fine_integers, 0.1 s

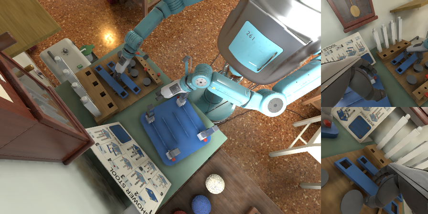R 601 -397 803, 0 0 -100, 100 6 0, 53, tips 15 13 124, 21 81 125, 4 81 125. L 551 -132 969, -14 -33 -93, -98 15 10, 53, tips 15 -13 124, 21 -81 126, 4 -81 125. Base. Camera 832 66 1732, -26 -19 -95, -74 67 7
60065,-39670,80286,21590,22814,-15,5282,1545,1291,12417,2098,8080,12535,415,8066,12520,55061,-13232,96889,18439,-21071,2263,5307,1520,-1276,12447,2061,-8063,12580,435,-8103,12545,0,0,0

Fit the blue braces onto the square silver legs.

60615,-39658,80839,21592,22818,-24,5325,1560,1259,12419,2092,8110,12533,418,8006,12543,55067,-13225,96883,18441,-21071,2262,5296,1544,-1256,12432,2065,-8040,12579,362,-8089,12539,4,4,2
